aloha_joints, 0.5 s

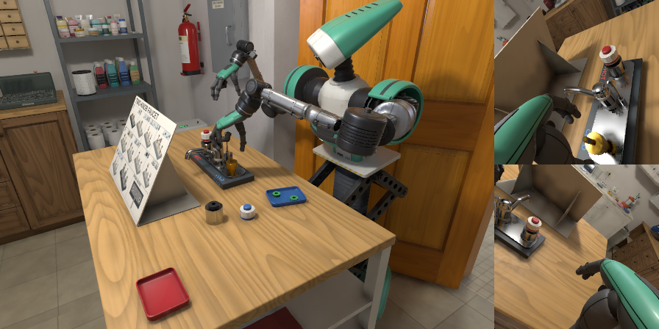R joints -4 58 74 129 85 -115 9, 302 -453 200, 0 0 -100, 100 0 0, 96, tips 15 -12 123, 24 105 124, 6 106 125, -10 40 66, -21 39 60. L joints 107 26 -82 106 -104 69 -142, 484 -75 126, 0 0 -100, -71 71 0, 65, tips 15 -7 125, 24 -87 126, 6 -86 126, -10 -40 66, -21 -40 59. Torso joints 184. Base. Camera 904 801 519, -43 -79 -43, -87 49 -3
[1.867, 0.458, -1.425, 1.851, -1.822, 1.206, -2.478, 0.67, 0.015, -0.007, 0.125, 0.024, -0.087, 0.126, 0.006, -0.086, 0.126, -0.010, -0.040, 0.066, -0.021, -0.040, 0.059, -0.069, 1.006, 1.293, 2.255, 1.485, -2.004, 0.150, 1.00, 0.015, -0.012, 0.123, 0.024, 0.105, 0.124, 0.006, 0.106, 0.125, -0.010, 0.040, 0.066, -0.021, 0.039, 0.060, 0.184, 0.000, 0.000, 0.000]

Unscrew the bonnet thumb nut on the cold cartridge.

[1.842, 0.466, -1.442, 1.865, -1.850, 1.181, -2.467, 0.68, 0.015, -0.007, 0.125, 0.024, -0.087, 0.126, 0.006, -0.086, 0.126, -0.010, -0.040, 0.066, -0.021, -0.039, 0.059, -0.069, 1.006, 1.293, 2.255, 1.485, -2.004, 0.150, 1.00, 0.015, -0.012, 0.123, 0.024, 0.105, 0.124, 0.005, 0.106, 0.125, -0.010, 0.040, 0.066, -0.021, 0.039, 0.060, 0.184, 0.000, 0.000, 0.000]
